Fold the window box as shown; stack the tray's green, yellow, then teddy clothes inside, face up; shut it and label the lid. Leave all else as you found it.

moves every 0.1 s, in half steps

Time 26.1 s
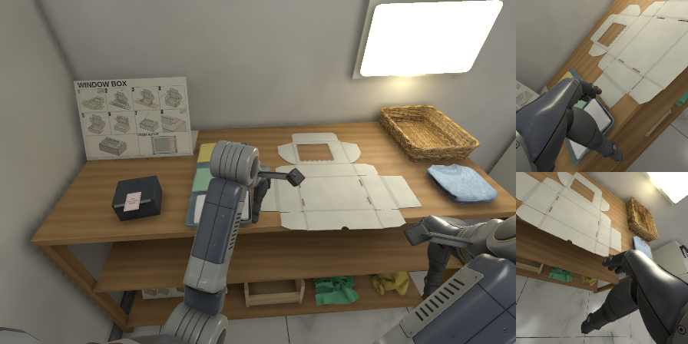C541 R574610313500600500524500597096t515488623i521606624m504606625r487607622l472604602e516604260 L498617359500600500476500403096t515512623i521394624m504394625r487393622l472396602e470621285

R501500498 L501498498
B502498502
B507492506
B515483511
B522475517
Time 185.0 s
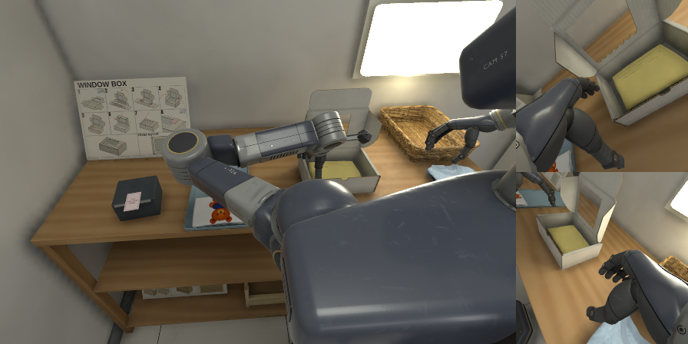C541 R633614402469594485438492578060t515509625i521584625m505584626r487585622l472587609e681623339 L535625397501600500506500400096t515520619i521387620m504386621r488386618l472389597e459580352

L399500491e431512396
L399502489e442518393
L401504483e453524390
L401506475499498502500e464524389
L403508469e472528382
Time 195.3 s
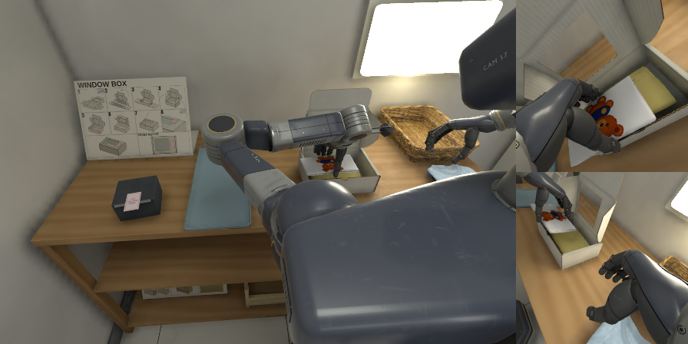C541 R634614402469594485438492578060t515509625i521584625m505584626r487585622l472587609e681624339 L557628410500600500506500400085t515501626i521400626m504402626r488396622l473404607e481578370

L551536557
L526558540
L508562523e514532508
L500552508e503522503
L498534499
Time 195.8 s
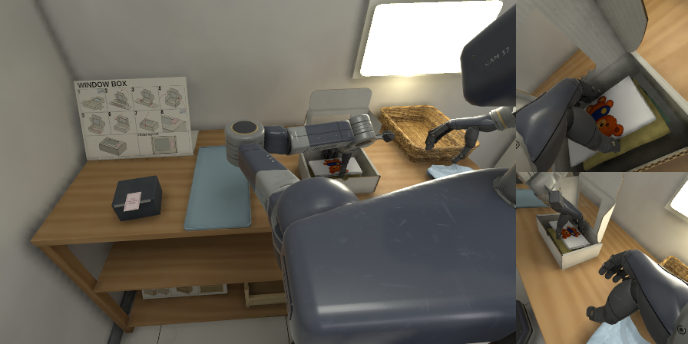C541 R633614402469594485438492578060t515509625i521584625m505584626r487585622l472587609e681623339 L565641420500600500506500400085t515501626i521400626m504402626r488396622l473404607e489585374

L497516495
hold
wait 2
Lt500495501i500504501m500502501l499500500
Lt500501500i500499500m500500501l500499500
Lt500502500m500498500r500498500l500498499
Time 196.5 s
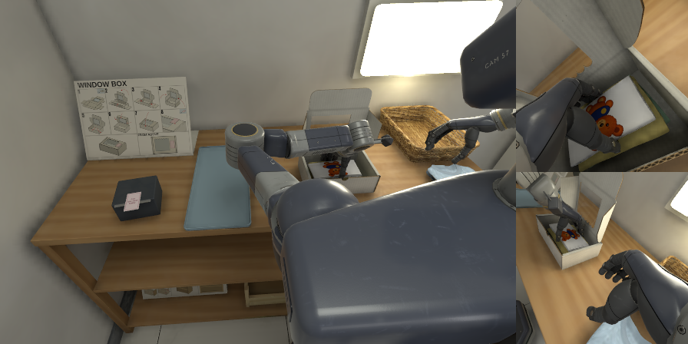C541 R634614402469594485438492578060t515509625i521584625m505584626r487585622l472587609e681623339 L565643420500600501506501400087t515502625i520399626m504401626r488396622l473404607e489586374

Lt500502500i500498499m500497499r500497499l500497498
Lt500502500i500497499m500496500r500495498l500496498
Lt500507498i500491495m500491498r500492495l500491495
Lt500515493i500485491m500489496r500490494l500490494
Lt500516493i501485491m500489496r500495497
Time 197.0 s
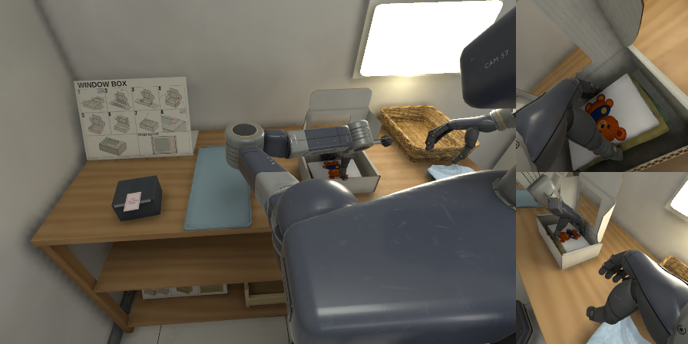C541 R634614402469594485438492578060t515509625i521584625m505584626r487585622l472587609e681623339 L565643419500600500506500400096t515515621i520388621m504390623r487385617l473394601e489586374

L498498499t500508495i501494495m500495497r500500501l499494496
Lt500501499i501502501m500497498r500502501
L499498498i500504503m500498499
L499498496
L500498494500498500500
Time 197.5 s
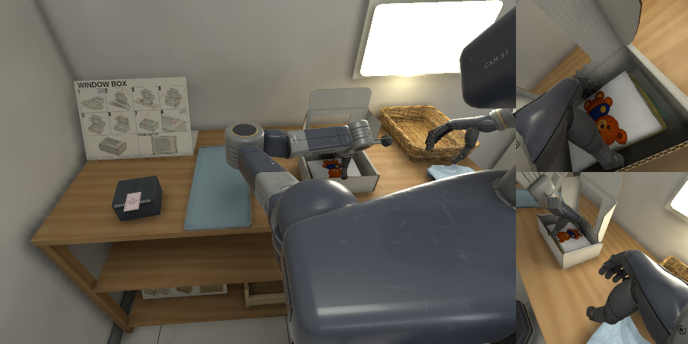C541 R634614402469594485438492578060t515509625i521584625m505584626r487585622l472587609e681623339 L565643419500600500506500400096t515519619i521386620m504386621r488386617l472389598e489586374

L500498494
L500486494500500500500i500501501m500501500
L497466495
L494446486t500501500
L488434468e486462492
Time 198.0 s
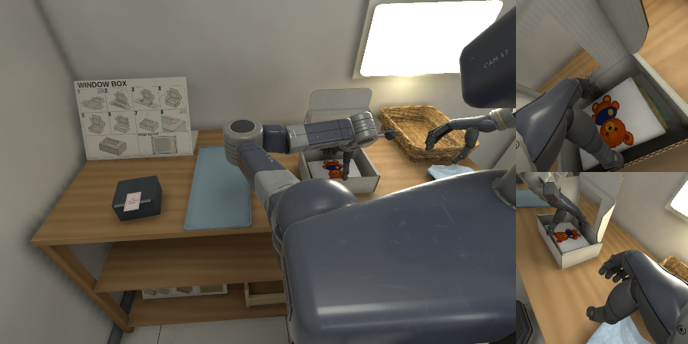C541 R634614402469594485438492578060t515509625i521584625m505584626r487585622l472587609e681623339 L564635417500600500506500400096t515518619i521387621m504386621r487386617l472389598e489584374

L475436448
L458450433
L442470432
L426484438e427494455
L414492450e418498443
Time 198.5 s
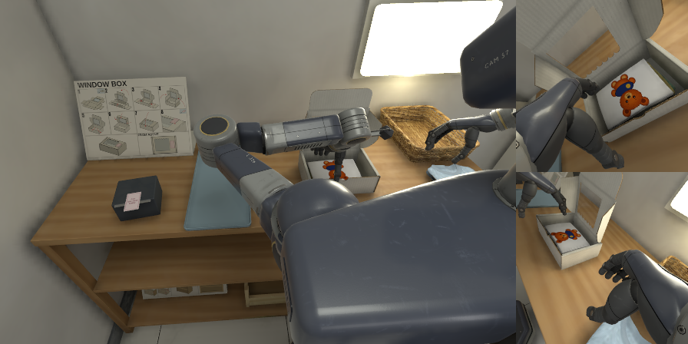C541 R634614402469594485438492578060t515509625i521584625m505584626r487585622l472587609e681623339 L550625401500600501506501400096t515519619i521387621m504386621r487386617l472389598e475577366

L408496465e414502429
L404500480e416510419
L401498490e421514410
L399500491
L399500491
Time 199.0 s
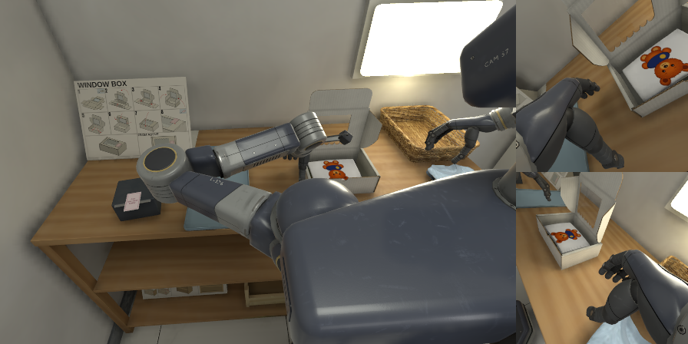C541 R633614402469594485438492578060t515509625i521584625m505584626r487585622l472587609e681623339 L523625396500600500506500400096t515519619i521387621m504386621r487386617l472389598e453580343

L423498494
L464500494
hold
hold
L500498500
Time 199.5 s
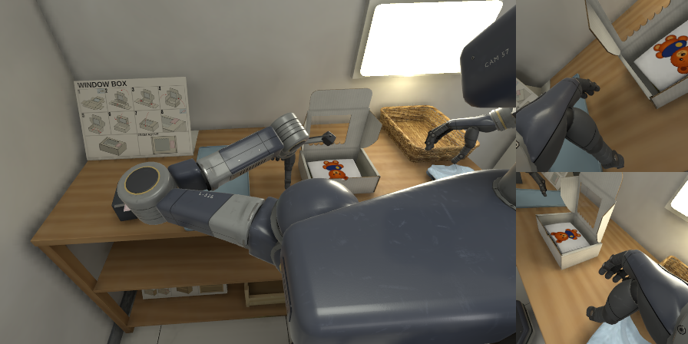C541 R633614402469594485438492578060t515509625i521584625m505584626r487585622l472587609e681623339 L516625396500600500506500400096t515519619i521387621m504386621r487386617l472389598e448583332

hold
hold
hold
R471486494522504516500t500496500i500505500m499504500r500505500l500504500 L498492506510520492500t500496502i500506503m500503502r500503502l500503502e485520463
R441474490544506530500t500487500i500513500m499513500r500513500l500511497 L496486514523540485500t500488505i500514504m500511504r500511504l500510506e477548425
R428470484550508536500t500480499i500520499m500520500r500518500l500516494 L492482514528548481500i500514504m500511504r500511504l500510506
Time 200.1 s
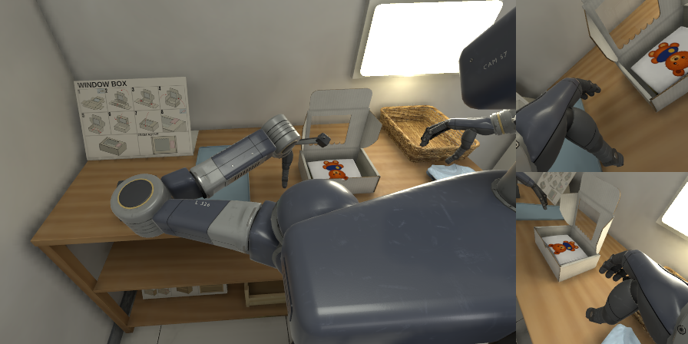C541 R627611402458591500442473577070t515504625i521590626m504589626r487590622l472592608e677631335 L516624398506600507492508401096t515515621i521394623m504390623r488390619l472393600e445588325

R428470484552508537500t500483498i500516498m500517499 L492482514528548481500t500491503m500511502r500510502l500509505
R428472489552508537500r500508500l500507496 L491482518528546481500t500495501i500508501m500511501r500511501
R428472497549510534500r500505500 L492482521528546481500t500495500m500505500r500505500
R422470518538516521500i500501500m500501500 L493482519530546481500t500497500i500504500m500505500r500505500
R417466540529520506500e467516516 L493484519530548481500t500495500m500503500r500503500
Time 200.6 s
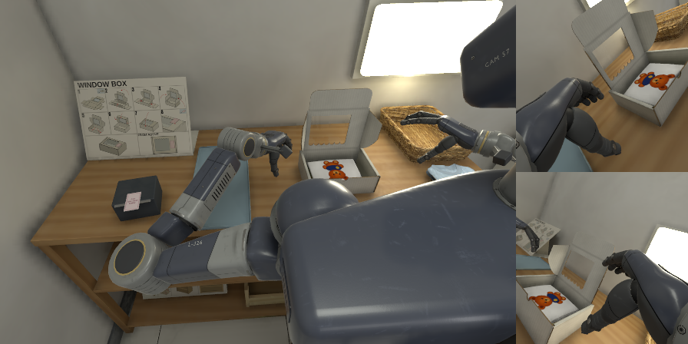C541 R606602403437566542463428559096t515487623i521606624m504606625r487607622l473602603e654652325 L515618403531592525455537419082t515503624i521407626m504404625r488404622l472402605e446608309

R414464549525522501500 L492484521528548483500t500495501i500501500m500502500l500504502
R414464551525524501500 L494484521528548483500t500487501i500506500m500503500
R412464549525526501500 L495484519529548483500t500497500i500501500m500501500l500496498
R412464549527526499500 L495484519529548483500t500492500i500504500m500503500l500501500
R412464551527524499500 L496482522528546483500t500505499i500496500m500499500l501503502
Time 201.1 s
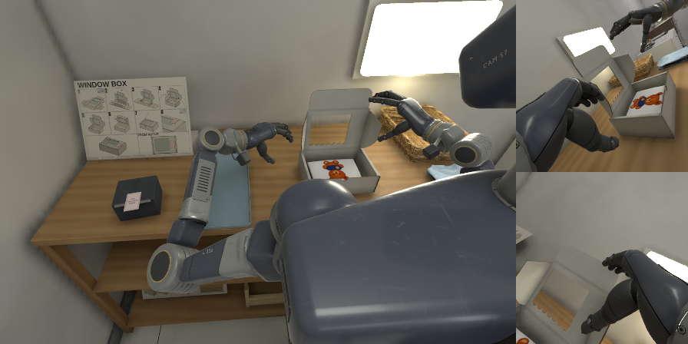C541 R583592418450553568475415547096t515487623i521606624m504607625r487607622l473602603e646651338 L514614410558577527435563457070t515494625i521411626m504408625r488407622l472402605e455625319

R417466554525524501500 L503478528523540483500i500497500m500499500e520496570
R439480571518516501500 L518462540515524492500m500499500l501503502e510472571
R465500582510508501500 L530448550l499500500e504458568
R491520564504504501500 L526462534l500499500e502470544
R502532532 Le502490515
